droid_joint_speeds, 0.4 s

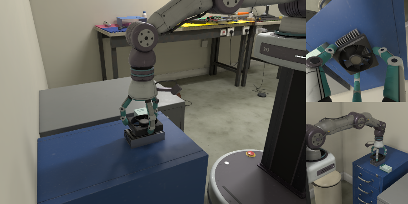R joints 3 81 39 59 -34, 571 -28 676, 1 0 -100, 86 51 1, 83, tips 0 -54 123, 37 21 123, -42 24 123. Torso joints 524. Camera 772 485 983, -37 -83 -41, -91 42 -2

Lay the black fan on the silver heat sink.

[0.00, 0.08, -0.06, -0.02, 0.00, 0.37, 0.000, -0.030, -0.001, 0.031, 0.018, 0.005, -0.038, 0.022, 0.005, 0.000]
